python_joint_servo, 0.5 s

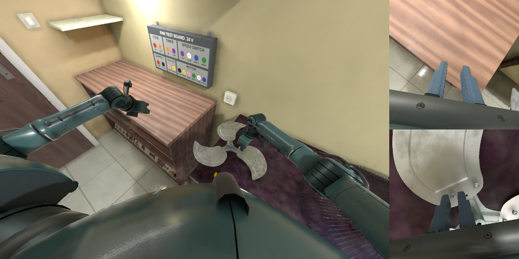R joints 52 15 -62 49 -127 77 157, 557 -167 779, 0 0 -100, -79 62 1, 13. L joints 38 62 -45 102 47 -59 -144, 552 362 960, 61 0 -80, 0 -100 0, 23. Torso joints 469. Base. Head 11 49. Camera 106 16 1394, 65 13 -75, 20 -98 0
right.servo_j([0.910, 0.265, -1.083, 0.850, -2.222, 1.352, 2.733])
right.gripper.move(0.013)
left.servo_j([0.655, 1.085, -0.781, 1.776, 0.828, -1.032, -2.518])
left.gripper.move(0.023)
torso.move(0.469)
base.move(0.000, 0.000, 0.000)
head.move(0.200, 0.850)

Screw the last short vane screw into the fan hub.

right.servo_j([0.913, 0.534, -1.167, 1.532, -2.400, 1.426, 2.777])
right.gripper.move(0.024)
head.move(0.201, 0.847)
